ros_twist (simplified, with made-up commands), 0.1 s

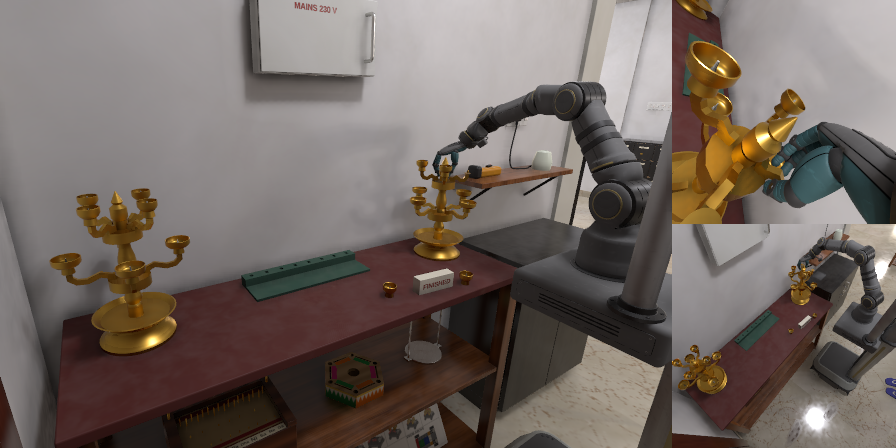R 602 -24 270, 9 4 -100, 76 64 9, 15, tips 13 25 105, 20 53 106, 5 52 105. Base. Camera -303 977 523, 80 -51 -32, -53 -85 1

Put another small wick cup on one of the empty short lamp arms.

twist: {linear: {x: 0.002, y: -0.002, z: 0.018}, angular: {x: 0.00, y: 0.00, z: 0.00}}
gripper: {position: 0.016}
thumb: {thumb_x: -0.001, thumb_y: -0.010, thumb_z: 0.000}
index: {index_x: 0.000, index_y: 0.000, index_z: 0.000}
middle: {middle_x: 0.000, middle_y: 0.024, middle_z: 0.000}
cmd_vel: {linear: {x: 0.000, y: 0.000}, angular: {z: 0.00}}
